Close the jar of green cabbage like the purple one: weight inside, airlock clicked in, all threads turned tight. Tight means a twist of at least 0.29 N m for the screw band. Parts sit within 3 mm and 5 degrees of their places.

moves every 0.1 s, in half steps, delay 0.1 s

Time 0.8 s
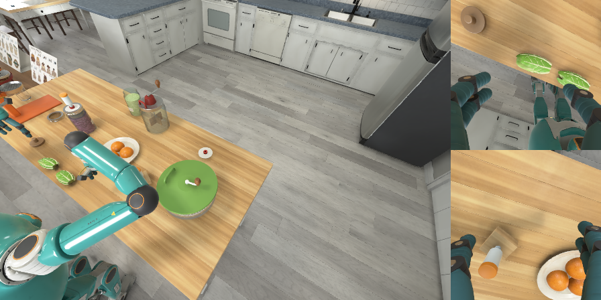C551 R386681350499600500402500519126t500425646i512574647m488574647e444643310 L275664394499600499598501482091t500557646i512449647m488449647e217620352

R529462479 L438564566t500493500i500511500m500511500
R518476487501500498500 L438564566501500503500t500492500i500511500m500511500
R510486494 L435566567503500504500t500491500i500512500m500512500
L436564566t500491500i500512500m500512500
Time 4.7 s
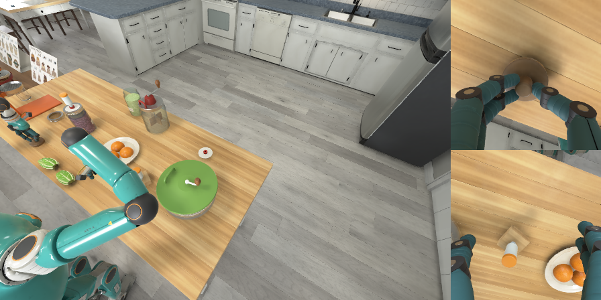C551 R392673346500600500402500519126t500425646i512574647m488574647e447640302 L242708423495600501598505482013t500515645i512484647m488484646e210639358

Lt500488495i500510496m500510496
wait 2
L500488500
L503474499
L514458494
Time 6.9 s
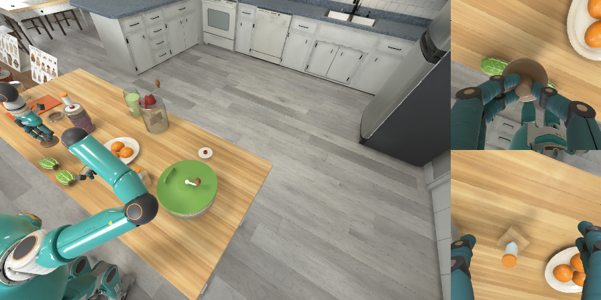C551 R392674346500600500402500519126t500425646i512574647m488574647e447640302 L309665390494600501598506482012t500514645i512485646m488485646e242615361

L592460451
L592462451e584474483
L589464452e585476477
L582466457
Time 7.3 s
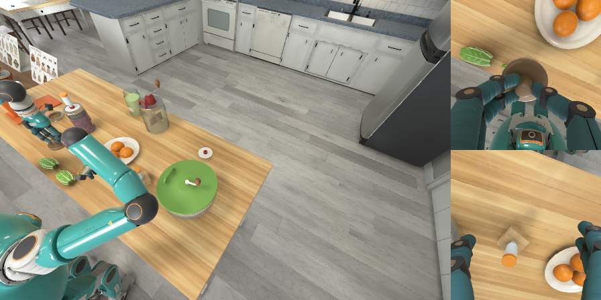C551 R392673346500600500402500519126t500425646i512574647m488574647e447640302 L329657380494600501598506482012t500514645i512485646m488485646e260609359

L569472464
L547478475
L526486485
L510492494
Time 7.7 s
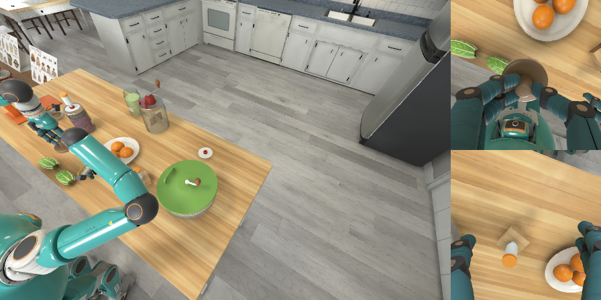C551 R392673346500600500402500519126t500425646i512574647m488574647e447640302 L342651374494600501598506482012t500514645i512485646m488485646e274607355

L503498499
hold
L500500500
hold
B500499497
B500496491
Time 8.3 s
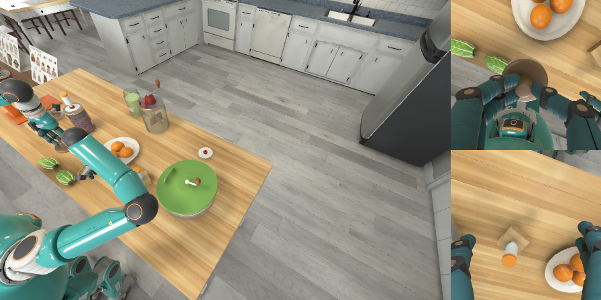C551 R392673346500600500402500519126t500425646i512574647m488574647e447640302 L343651373495600501598505482012t500514645i512485646m488485646e276607355

B500493484
B499489477
B499487471
B499484465
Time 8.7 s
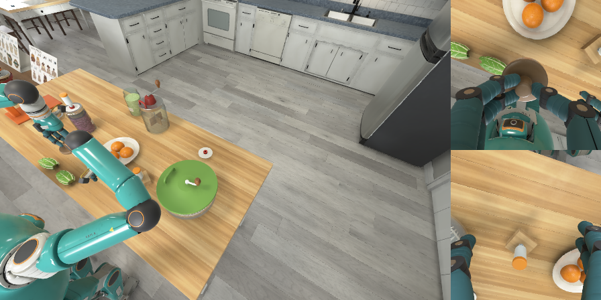C551 R398673342500600500403500523126t500425646i512574647m488574647e451640296 L350651371495600501597505478012t500514645i512485646m488485646e282607355

B499482459
B499479453
B498477448
B498474443
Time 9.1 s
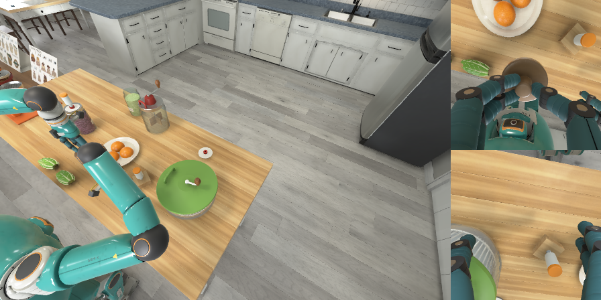C551 R413673329500600500406500534126t500425646i512574647m488574647e460640277 L370651364495600502594505467012t500514645i512485646m488485646e300607356

B497472438
B497470434
B497468429
B497467426
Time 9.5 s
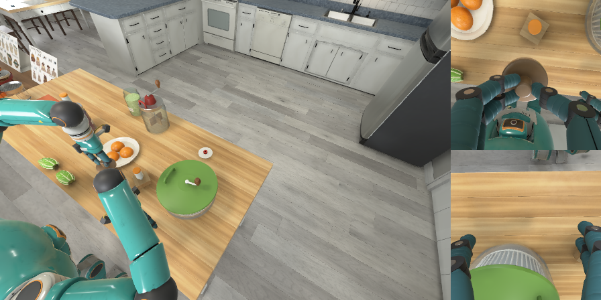C551 R434674306500600500414500551126t500425646i512574647m488574647e471640246 L398651348495600503586505450012t500514645i512485646m488485646e328607353

B497466423
B496465420
B496464418
B496462416
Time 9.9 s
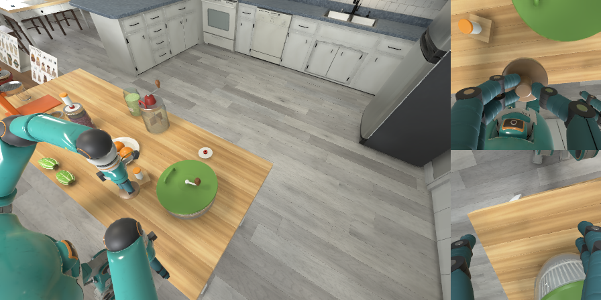C551 R454674272500600500428500569126t500425646i512574647m488574647e476640205 L428651321496600504573505431012t500514645i512485646m488485646e362607343

B496462415
B496462415
B496462415
B496462416
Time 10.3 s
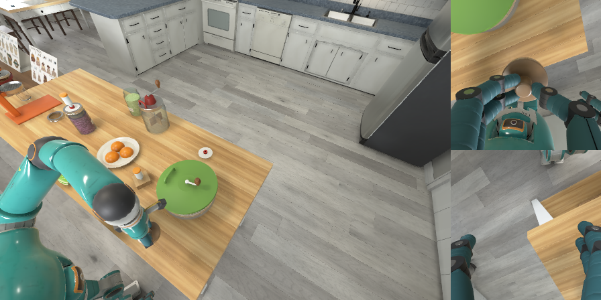C551 R466674231500600500448500585126t500425646i512574647m488574647e470640160 L454651285497600505553506415012t500514645i512485646m488485646e394607322

B496462416
B496463417
B496464419
B496465422
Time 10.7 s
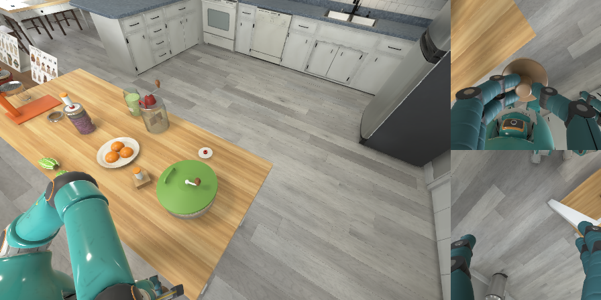C551 R467674188500600500471500596126t500425646i512574647m488574647e453640118 L469651243498600505530506405012t500514645i512485646m488485646e421607294

B497467426
B497469429
B497470432
B497471436
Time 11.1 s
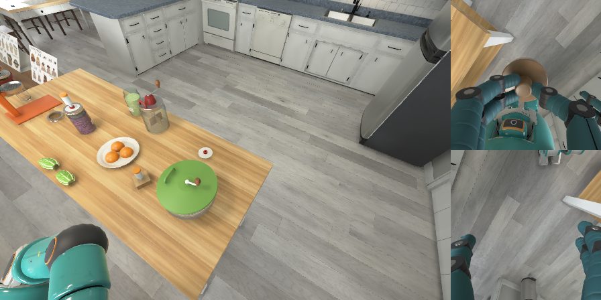C551 R459674150500600500493500600126t500425646i512574647m488574647e430640086 L473651204500600506507506400012t500514645i512485646m488485646e438607264

B498474442
B498476446
B498479452
B499481457
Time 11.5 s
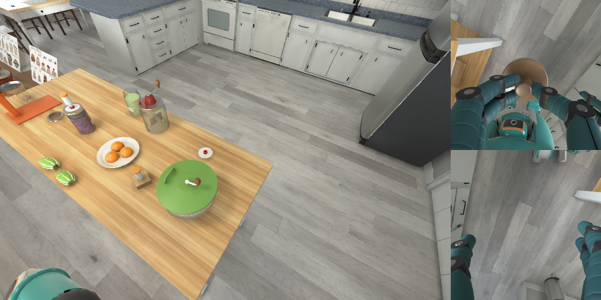C551 R446674122500600500512500599126t500425646i512574647m488574647e406640064 L469651172501600506489506401012t500514645i512485646m488485646e446607238

B499484463
B499486469
B500489476
B500492482
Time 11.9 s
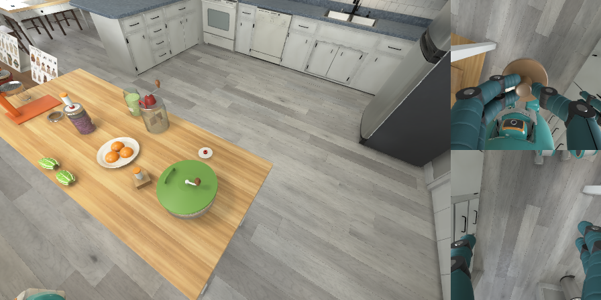C551 R436674105500600500523500597126t500425646i512574647m488574647e389640053 L464651153502600505478506403012t500514645i512485646m488485646e449607221

B500495489
hold
B502499501
B507499504
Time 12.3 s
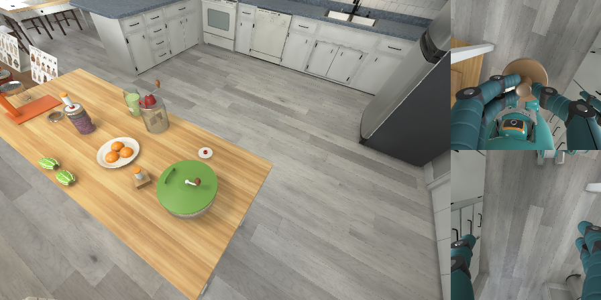C551 R432674100500600500527500596126t500425646i512574647m488574647e383640049 L462651147502600505474506404012t500514645i512485646m488485646e450607215

B512498507
B518497510
B523495513
B528494516
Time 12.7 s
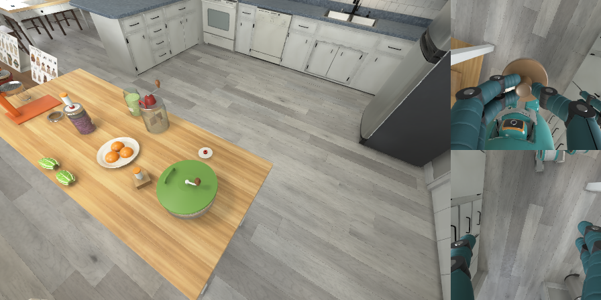C551 R438673100501600500525500597126t500425646i512574647m488574647e390640048 L467651147502600505476505403012t500514645i512485646m488485646e453607215

B533494519
B538494522
B543493525
B547492527
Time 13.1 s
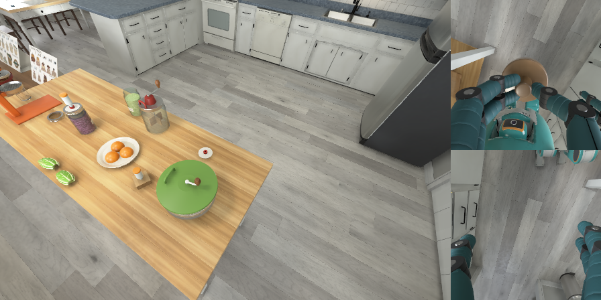C551 R455673098501600500519500598126t500425646i512574647m488574647e411640044 L482651147502600505482505402012t500514645i512485646m488485646e464607214

B550492530
B554491532
B558491534
B561490535
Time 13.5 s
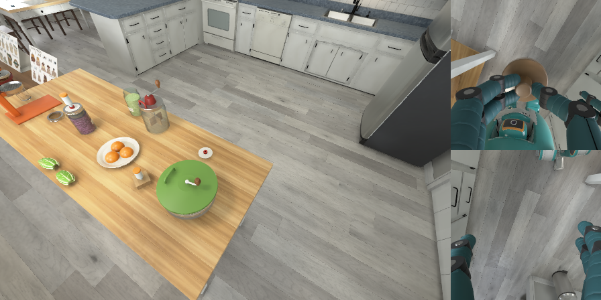C551 R482673098501600500510500599126t500425646i512574647m488574647e443640040 L505651149501600505491505401012t500514645i512485646m488485646e481607215

B564490537
B567490539
B569489541
B570489541
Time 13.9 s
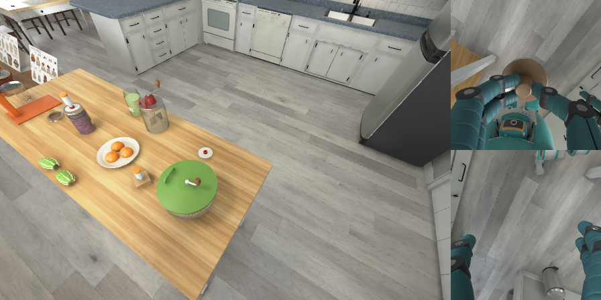C551 R517673101501600500499500600126t500425646i512574647m488574647e485640039 L534651154500600505502505400012t500514645i512485646m488485646e503607217

B572489542
B573489543
B574489544
B574489543
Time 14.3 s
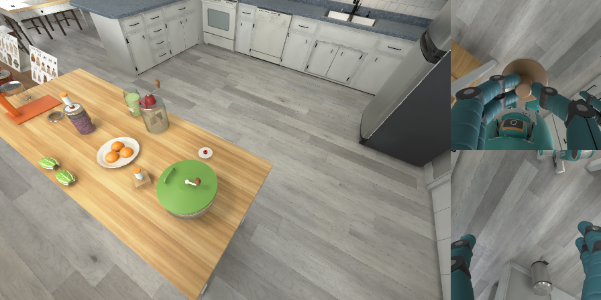C551 R556673110501600500486500599126t500425646i512574647m488574647e532640044 L566651164500600505514505401012t500514645i512485646m488485646e527607223

B574489542
B573489542
B572489542
B571489542
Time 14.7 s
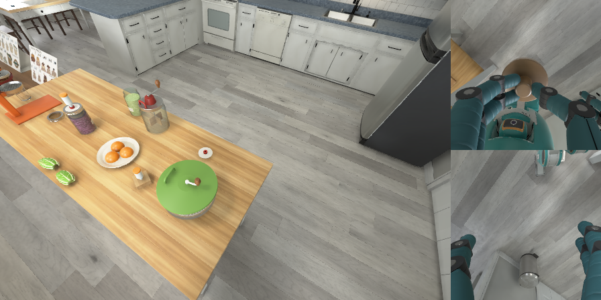C551 R594673124500600500474500597126t500425646i512574647m488574647e578640055 L597651179499600505527505404012t500514645i512485646m488485646e551607232

B570489541
Lt500487494i500509497m500509497 B567489539
B564490538
B562490536
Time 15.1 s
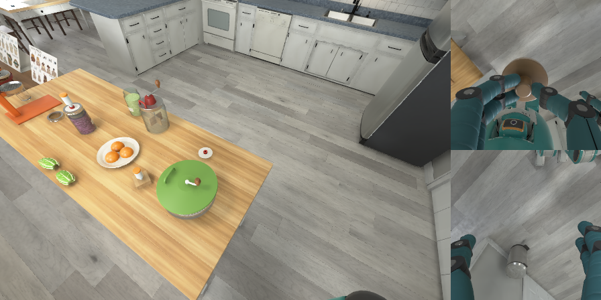C551 R628674141500600500462500593126t500425646i512574647m488574647e621640071 L625651196498600505539505408012t500514645i512485646m488485646e572607243

B559491534
B555491532
B551492530
B547492528
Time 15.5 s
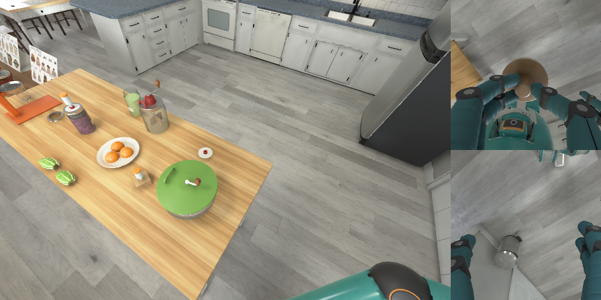C551 R656674159500600500453500588126t500425646i512574647m488574647e656640089 L646651214498600505548505412012t500514645i512485646m488485646e589607254

B543493525
B539493523
B534494520
B529495517
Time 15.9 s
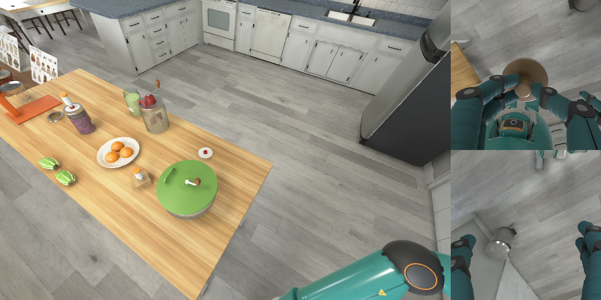C551 R674674174500600500446500584126t500425646i512574647m488574647e680640104 L660651228497600505555505417012t500514645i512485646m488485646e600607264

B524496514
B518496511
B513497508
B508498504
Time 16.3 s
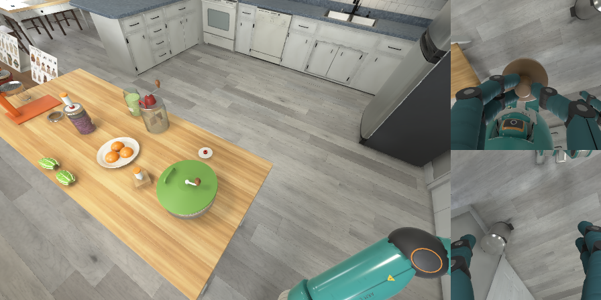C551 R684674184500600500442500582126t500425646i512574647m488574647e693640114 L668651237497600504558505419012t500514645i512485646m488485646e607607270

B504500502
B502500502
B504500503
B508500505
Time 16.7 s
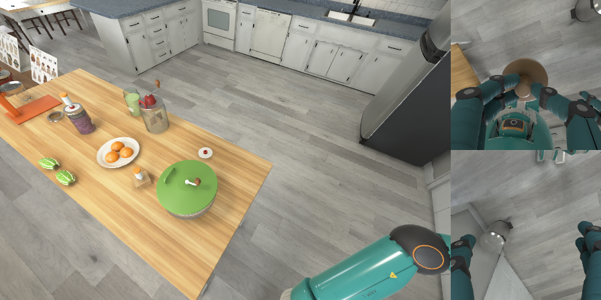C551 R686673186500600500441500581126t500425646i512574647m488574647e696640116 L670651238497600505559505420012t500514645i512485646m488485646e608607271

B513501507
B517501509
B520501512
B522501514
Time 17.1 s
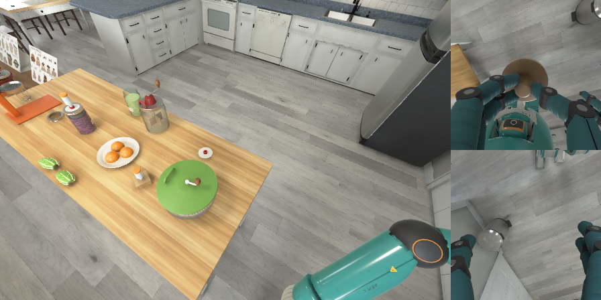C551 R690673191501600500440500580126t500425646i512574647m488574647e701640121 L672651243497600505561505421012t500514645i512485646m488485646e610607275

B525501516
B529501517
B532501519
B535502521
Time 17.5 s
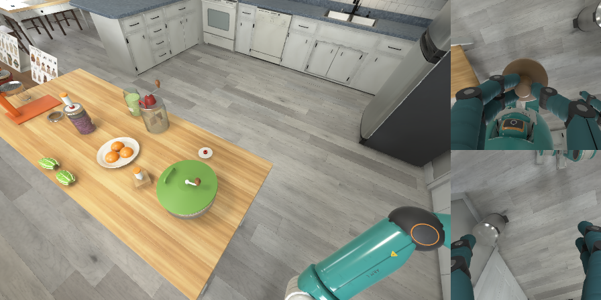C551 R698673203501600500436500577126t500425646i512574647m488574647e712640134 L678651254497600504564505424012t500514645i512485646m488485646e614607283

B539502524
B542502525
B544503527
B547503528
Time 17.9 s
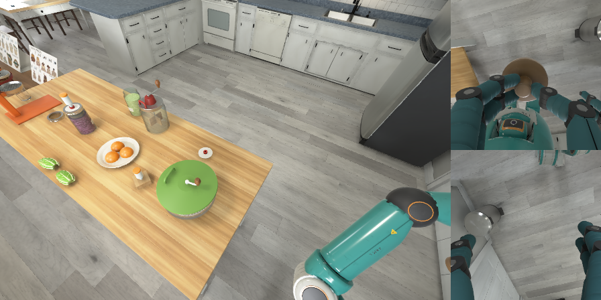C551 R709673222501600500431500572126t500425646i512574647m488574647e728640154 L685651272497600504570505428012t500514645i512485646m488485646e620607296

B550503530
B552503532
B554503534
B557504535
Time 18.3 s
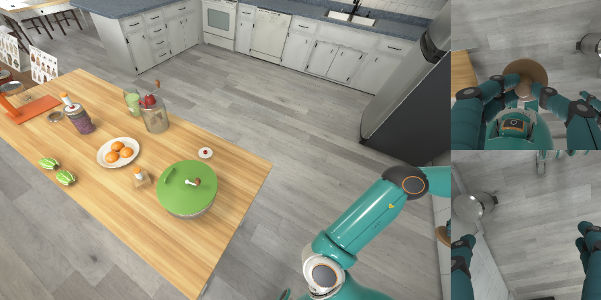C551 R721673248500600500425500566126t500425646i512574647m488574647e746640182 L693651295496600504576505435012t500514645i512485646m488485646e626607314

B560504536
B561504537
B564504539
B566505540
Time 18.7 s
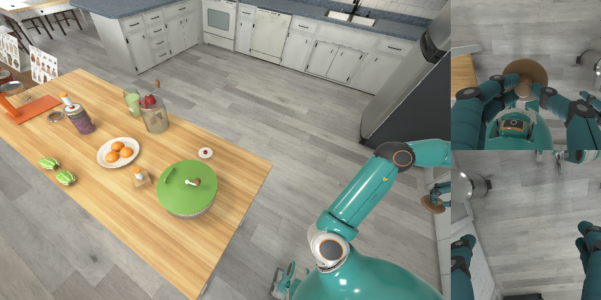C551 R733673280500600500418500557126t500425646i512574647m488574647e765640217 L700651324496600503582505444012t500514645i512485646m488485646e630607335

B567505541
B569505542
B570505543
B572505544
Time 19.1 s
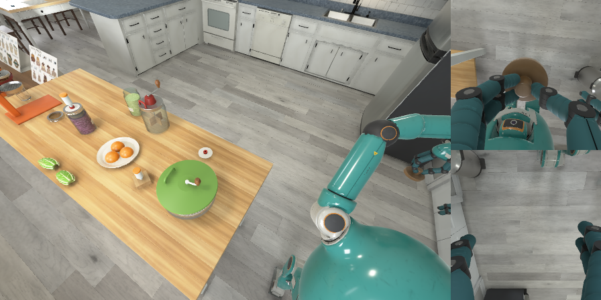C551 R742673318500600500412500547126t500425646i512574647m488574647e781640260 L703651358495600503589505454012t500514645i512485646m488485646e633607360

B572505544
B574505544
B575505545
B576506546
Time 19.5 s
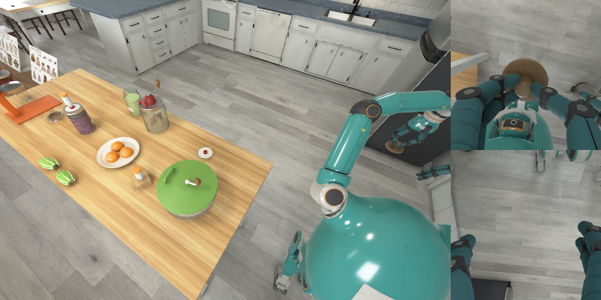C551 R746673360500600500406500534126t500425646i512574647m488574647e793640307 L703651394495600502594505466012t500514645i512485646m488485646e633607387

B576506547
B577506547
B576506546
B576506546
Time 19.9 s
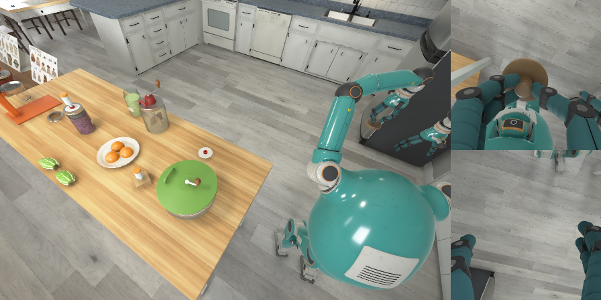C551 R744674404500600500402500521126t500425646i512574647m488574647e798640359 L697651432495600501598505480012t500514645i512485646m488485646e628607415

B577505547
B576505547
B576506546
B576506546
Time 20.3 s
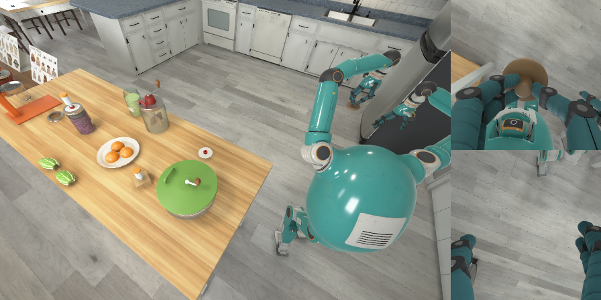C551 R737674448500600500400500507126t500425646i512574647m488574647e796640410 L685651469495600501600505494012t500514645i512485646m488485646e620607442

B575505546
B574505545
B573505544
Lt500488496 B572505544
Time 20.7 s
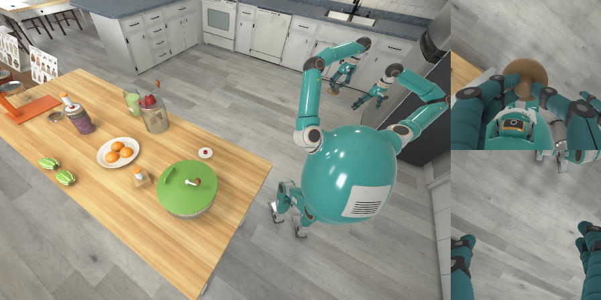C551 R723674489500600500400500493126t500425646i512574647m488574647e787640461 L669651503495600500600505508012t500514645i512485646m488485646e608607468

B571505544
B569505542
B568505541
B566505540
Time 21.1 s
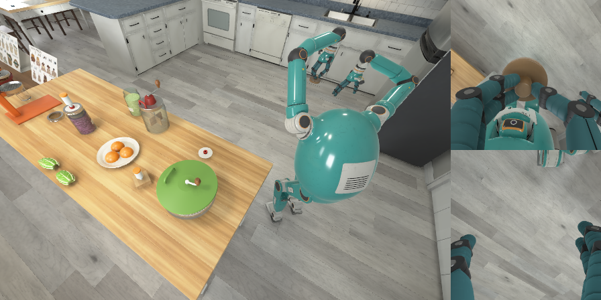C551 R705674527500600500402500480126t500425646i512574647m488574647e772640506 L650651533495600499598505521012t500514645i512485646m488485646e594607490

B564505539
B562504538
B560504537
B558503535
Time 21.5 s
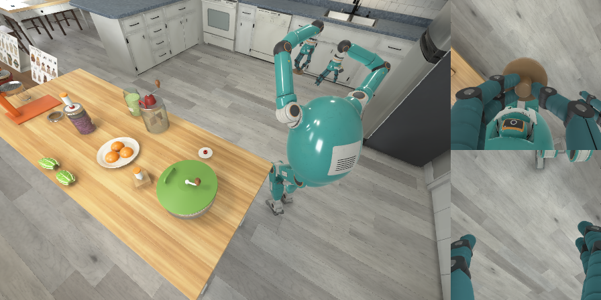C551 R684674558500600500405500469126t500425646i512574647m488574647e754640546 L629651558495600499595505532012t500514645i512485646m488485646e579607509

B555503533
B553503532
B551503531
B548503529
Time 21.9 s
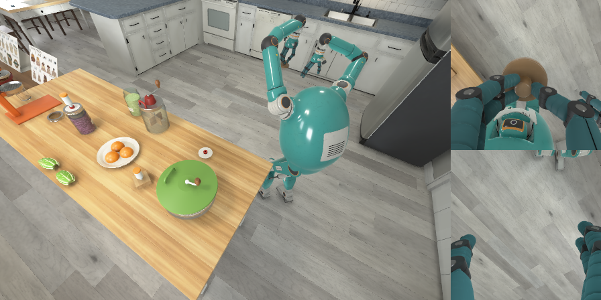C551 R664674583500600500409500459126t500425646i512574647m488574647e734640578 L609651577495600498591505542012t500514645i512485646m488485646e564607523

B545503528
B542503526
B539502524
B536502522
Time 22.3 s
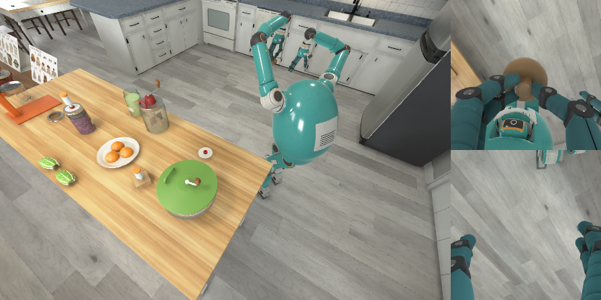C551 R645674602500600500413500451126t500425646i512574647m488574647e715640603 L590651591495600498587505549012t500514645i512485646m488485646e550607534

B533501520
B530501518
B527501516
B523501514
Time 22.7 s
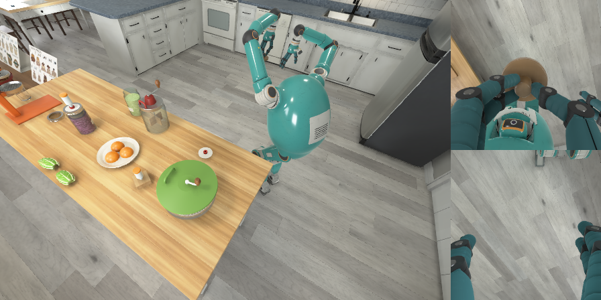C551 R630674615500600500416500446126t500425646i512574647m488574647e700640620 L576651601495600497584505555012t500514645i512485646m488485646e540607541

B520501512
B517501510
B513501508
B510500506
